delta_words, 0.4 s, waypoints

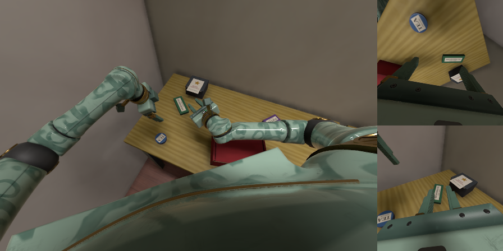R 24 457 374, -44 32 84, 79 -30 53, 30. L -136 448 340, 26 93 27, -26 -20 95, 101. Base. Camera 1417, 0 87 49, 100 0 0

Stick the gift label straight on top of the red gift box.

R left 1 down 32 away 65 tipnear 3 cw 1 tipright 27 L right 0
